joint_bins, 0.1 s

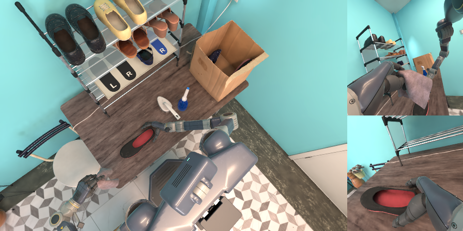R joints 81 46 -134 88 16 4 87, 414 -78 38, 4 81 -59, 100 -5 0, 96, tips 15 -11 123, 21 105 124, 4 105 125, -13 105 122, -28 102 103. L joints 93 80 -110 83 -11 86 88, 342 288 295, -6 -78 -62, -36 60 -71, 0, tips 18 -66 116, 21 -82 126, 5 -39 121, -12 -57 120, -27 -61 109. Torso joints 621. Base. Camera 120 69 1467, 18 -24 -95, -69 -72 5

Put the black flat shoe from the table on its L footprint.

128 127 128 127 128 128 128 255 128 128 128 128 128 128 128 128 128 128 128 128 128 128 128 128 128 128 128 128 128 128 0 128 128 128 128 128 128 128 128 128 128 128 128 128 128 128 128 128 128 128
